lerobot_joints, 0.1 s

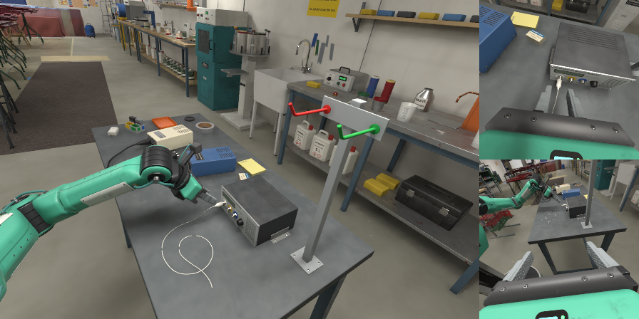R joints 61 27 -28 92 -71 89 -41, 606 -84 212, -12 90 -42, 99 14 1, 110. L joints 1 68 19 120 -122 80 28, 543 525 88, 67 9 -73, 12 -99 -1, 31. Torso joints 517. Camera 327 -26 574, 42 75 -51, 89 -45 8
{"right_j1.pos": 60.9, "right_j2.pos": 26.7, "right_j3.pos": -27.6, "right_j4.pos": 91.7, "right_j5.pos": -71.5, "right_j6.pos": 88.6, "right_j7.pos": -40.8, "right_grip.pos": 100, "left_j1.pos": 0.8, "left_j2.pos": 68.5, "left_j3.pos": 19.0, "left_j4.pos": 120.5, "left_j5.pos": -121.6, "left_j6.pos": 79.7, "left_j7.pos": 27.7, "left_grip.pos": 29, "t1.pos": 516.5}

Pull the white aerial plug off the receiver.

{"right_j1.pos": 60.9, "right_j2.pos": 26.7, "right_j3.pos": -27.6, "right_j4.pos": 91.7, "right_j5.pos": -71.5, "right_j6.pos": 88.6, "right_j7.pos": -40.8, "right_grip.pos": 100, "left_j1.pos": 2.1, "left_j2.pos": 68.2, "left_j3.pos": 15.1, "left_j4.pos": 118.9, "left_j5.pos": -123.3, "left_j6.pos": 77.2, "left_j7.pos": 27.9, "left_grip.pos": 29, "t1.pos": 516.5}
